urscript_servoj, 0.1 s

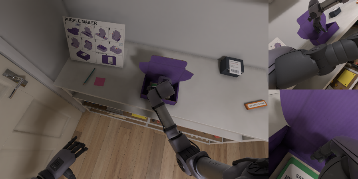R joints 2 -1 95 -25 -69 42, 480 -331 890, 0 0 -100, 77 -63 0, 91, tips 15 -7 124, 25 96 127, 5 101 125, -16 101 122, -39 97 106. L joints -32 40 137 65 -53 -40, 300 220 970, 13 -23 -97, -49 83 -26, 77, tips 120 4 40, 24 -89 123, 5 -87 120, -14 -84 117, -42 -112 96. Torso joints 651. Base. Camera 215 -26 1662, 38 -18 -91, -42 -91 0
servoj([0.0375, -0.0113, 1.6608, -0.4317, -1.2018, 0.7389]) # right
rq_move(13) # right
set_thumb([0.015, -0.007, 0.124]) # right
set_index([0.025, 0.096, 0.127]) # right
set_middle([0.005, 0.101, 0.125]) # right
set_ring([-0.016, 0.101, 0.122]) # right
set_little([-0.039, 0.097, 0.106]) # right
servoj([-0.5537, 0.7001, 2.3846, 1.1280, -0.9287, -0.7057]) # left
rq_move(51) # left
set_thumb([0.120, 0.004, 0.040]) # left
set_index([0.024, -0.089, 0.123]) # left
set_middle([0.005, -0.087, 0.120]) # left
set_ring([-0.014, -0.084, 0.117]) # left
set_little([-0.042, -0.112, 0.096]) # left
set_torso([0.651])
set_base([0.000, 0.000, 0.0000])

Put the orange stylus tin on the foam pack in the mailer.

servoj([0.0223, 0.0010, 1.7898, -0.4022, -1.3062, 0.6877]) # right
rq_move(12) # right
set_index([0.025, 0.100, 0.126]) # right
set_middle([0.005, 0.102, 0.125]) # right
set_ring([-0.016, 0.100, 0.122]) # right
set_little([-0.039, 0.099, 0.105]) # right
servoj([-0.5551, 0.7000, 2.3854, 1.1271, -0.9285, -0.7054]) # left
rq_move(53) # left
set_little([-0.042, -0.114, 0.094]) # left
set_base([0.000, 0.000, -0.0003])
